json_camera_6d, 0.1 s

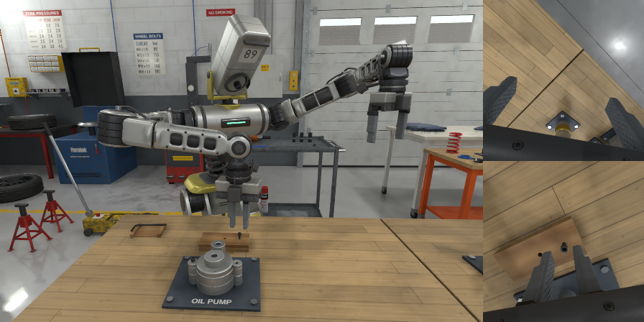R -6 163 699, 1 97 26, 96 6 -26, 24. L 405 -68 743, 1 97 26, 89 -12 43, 110. Base. Camera 404, -1 -97 -26
{"right": {"position": [-0.006, 0.163, 0.699], "rotation": [0.265, -0.252, 0.931, 0.964, 0.056, -0.259], "gripper": 0.024}, "left": {"position": [0.405, -0.068, 0.743], "rotation": [-0.451, -0.223, 0.864, 0.892, -0.125, 0.434], "gripper": 0.110}, "base": [0.000, 0.000, 0.000]}

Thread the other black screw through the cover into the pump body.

{"right": {"position": [-0.006, 0.176, 0.702], "rotation": [0.266, -0.252, 0.931, 0.964, 0.057, -0.260], "gripper": 0.022}, "left": {"position": [0.405, -0.068, 0.743], "rotation": [-0.451, -0.223, 0.864, 0.892, -0.125, 0.434], "gripper": 0.110}, "base": [0.000, 0.000, 0.000]}
